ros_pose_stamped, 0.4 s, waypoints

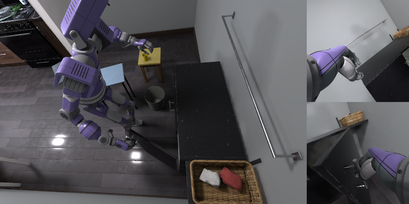R 225 -337 698, 56 51 -65, 68 -73 0, 0, tips 16 37 123, 21 44 124, 4 48 124, -12 49 120. L 357 282 989, 58 -22 -79, -74 26 -62, 28, tips 15 -25 124, 21 -68 125, 4 -68 125, -13 -69 122. Base. Camera 544 -645 1750, -15 52 -84, 99 4 -15
right_pose: {position: {x: 0.2254, y: -0.3374, z: 0.6979}, orientation: {x: -0.845, y: -0.332, z: -0.391, w: 0.151}}
right_gripper: {position: 0.0000}
right_thumb: {thumb_x: 0.0155, thumb_y: 0.0365, thumb_z: 0.1231}
right_index: {index_x: 0.0210, index_y: 0.0442, index_z: 0.1235}
right_middle: {middle_x: 0.0037, middle_y: 0.0484, middle_z: 0.1242}
right_ring: {ring_x: -0.0124, ring_y: 0.0486, ring_z: 0.1202}
left_pose: {position: {x: 0.3572, y: 0.2823, z: 0.9890}, orientation: {x: -0.544, y: 0.773, z: -0.272, w: 0.181}}
left_gripper: {position: 0.0277}
left_thumb: {thumb_x: 0.0153, thumb_y: -0.0253, thumb_z: 0.1242}
left_index: {index_x: 0.0214, index_y: -0.0683, index_z: 0.1248}
left_middle: {middle_x: 0.0039, middle_y: -0.0678, middle_z: 0.1248}
left_ring: {ring_x: -0.0128, ring_y: -0.0686, ring_z: 0.1220}
base: {forward: 0.0000, left: 0.0000, turn_left: 0.000}

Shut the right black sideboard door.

right_pose: {position: {x: 0.2491, y: -0.2986, z: 0.6981}, orientation: {x: -0.849, y: -0.315, z: -0.397, w: 0.149}}
right_thumb: {thumb_x: 0.0197, thumb_y: 0.0691, thumb_z: 0.1072}
right_index: {index_x: 0.0178, index_y: 0.0266, index_z: 0.1140}
right_middle: {middle_x: 0.0045, middle_y: 0.0425, middle_z: 0.1211}
right_ring: {ring_x: -0.0119, ring_y: 0.0463, ring_z: 0.1196}
left_pose: {position: {x: 0.3578, y: 0.2818, z: 0.9888}, orientation: {x: -0.544, y: 0.773, z: -0.272, w: 0.181}}
left_gripper: {position: 0.0276}
left_thumb: {thumb_x: 0.0154, thumb_y: -0.0251, thumb_z: 0.1243}
left_index: {index_x: 0.0214, index_y: -0.0684, index_z: 0.1248}
left_middle: {middle_x: 0.0039, middle_y: -0.0679, middle_z: 0.1248}
base: {forward: -0.0002, left: 0.0000, turn_left: 0.000}
